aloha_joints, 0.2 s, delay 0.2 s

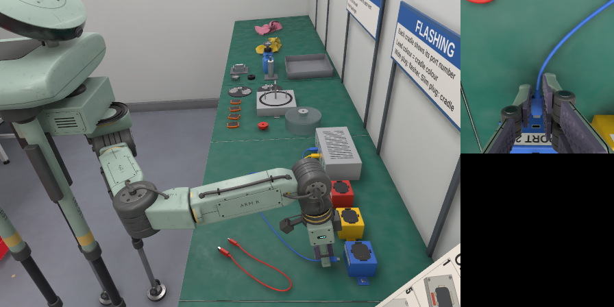R joints 67 94 -84 75 91 -87 9, 797 -303 834, 18 0 -98, 1 100 0, 11. Torso joints 582. Base. Camera 653 -841 1525, -8 82 -57, 99 4 -9
[1.177, 1.643, -1.464, 1.313, 1.587, -1.518, 0.154, 0.09, 0.582, 0.000, 0.000, 0.000]

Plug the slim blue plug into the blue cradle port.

[1.167, 1.643, -1.463, 1.295, 1.586, -1.519, 0.148, 0.05, 0.582, 0.000, 0.000, 0.000]
